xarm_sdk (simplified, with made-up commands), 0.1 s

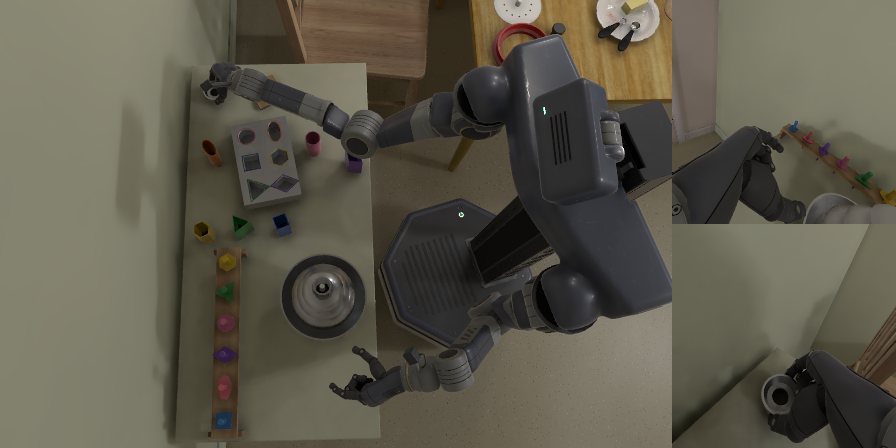R 621 -614 18, 42 1 -91, 1 -100 -1, 26, tips 14 17 124, 17 74 125, 6 43 67, -9 40 60, -21 40 54. L 498 212 206, 53 -63 -58, -77 -64 0, 51, tips 15 -2 125, 15 -92 125, 6 -43 74, -10 -40 66, -21 -39 60. Base. Camera 532 213 1499, -8 -24 -97, -96 29 1
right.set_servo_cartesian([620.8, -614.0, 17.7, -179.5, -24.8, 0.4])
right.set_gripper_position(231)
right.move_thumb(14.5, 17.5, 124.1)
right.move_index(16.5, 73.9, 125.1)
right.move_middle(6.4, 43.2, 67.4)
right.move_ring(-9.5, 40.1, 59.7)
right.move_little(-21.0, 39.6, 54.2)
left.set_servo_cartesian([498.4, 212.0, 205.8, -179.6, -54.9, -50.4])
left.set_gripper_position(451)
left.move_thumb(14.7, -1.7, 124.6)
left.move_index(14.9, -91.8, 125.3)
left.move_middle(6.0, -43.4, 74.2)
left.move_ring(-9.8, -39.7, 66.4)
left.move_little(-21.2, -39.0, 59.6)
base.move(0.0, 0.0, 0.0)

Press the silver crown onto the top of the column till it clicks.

right.set_servo_cartesian([620.9, -614.3, 18.6, -179.5, -24.8, 0.4])
right.set_gripper_position(97)
right.move_thumb(18.5, 48.5, 115.1)
right.move_index(19.8, 42.8, 115.0)
right.move_middle(6.4, 43.2, 64.4)
right.move_ring(-9.5, 41.1, 56.7)
right.move_little(-20.8, 40.0, 52.9)
left.set_gripper_position(453)
left.move_thumb(14.8, -1.9, 124.6)
left.move_index(14.1, -92.0, 125.2)
left.move_middle(6.0, -43.4, 74.3)
left.move_ring(-9.8, -39.8, 66.6)
left.move_little(-21.1, -39.4, 59.0)
base.move(-0.1, 0.2, 0.0)
